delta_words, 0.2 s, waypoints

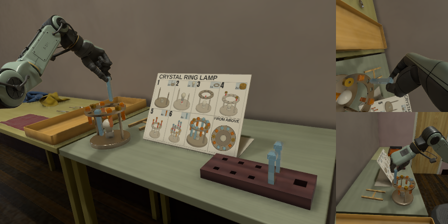R -270 140 1019, 52 85 -9, 18 0 98, 5, tips 20 39 148, 21 73 150, 9 54 76, -14 51 67. Base. Camera 397, -3 29 96, 100 9 0

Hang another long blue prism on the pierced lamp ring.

R right 1 down 6 near 1 cw 1 tipleft 1 close 5t501509497i501492497m500499500r500499501 B500500500
